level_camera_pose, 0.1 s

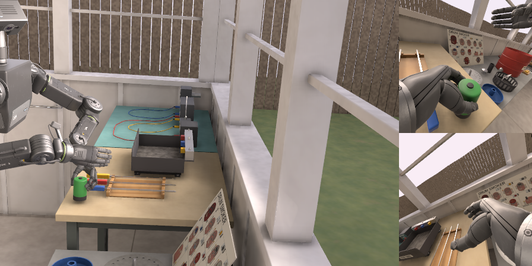R -296 513 1414, 21 34 91, 97 0 -23, 64, tips 13 1 105, 18 78 106, 3 78 105, -10 78 102, -23 79 90. L -383 688 1544, -19 58 -80, -97 0 22, 41, tips 14 -10 104, 17 -63 105, 3 -64 105, -11 -62 102, -23 -60 92. Base. Camera 753, 2 29 96, 100 -7 0
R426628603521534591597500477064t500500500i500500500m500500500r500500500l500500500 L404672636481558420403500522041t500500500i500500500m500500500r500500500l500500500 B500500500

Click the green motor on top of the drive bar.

R426628603521534591597500477065 L407660639484557419402500520026t501469492i500518496m500509498r500504499
